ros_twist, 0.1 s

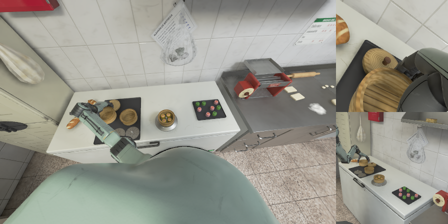R 308 684 112, 0 1 -100, 92 39 1, 115, tips 20 -20 143, 28 132 146, 5 131 147, -16 125 145. Base. Head 26 56. Camera 94 32 847, 50 25 -83, 44 -90 0

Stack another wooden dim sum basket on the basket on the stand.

twist: {linear: {x: 0.059, y: -0.120, z: 0.175}, angular: {x: 0.00, y: 0.05, z: 0.06}}
gripper: {position: 0.115}
thumb: {thumb_x: 0.000, thumb_y: 0.000, thumb_z: 0.000}
index: {index_x: 0.000, index_y: 0.000, index_z: 0.000}
middle: {middle_x: 0.000, middle_y: 0.000, middle_z: 0.000}
ring: {ring_x: 0.000, ring_y: 0.000, ring_z: 0.000}
cmd_vel: {linear: {x: 0.000, y: 0.000}, angular: {z: 0.00}}
head: {pan: 0.00, tilt: 0.00}
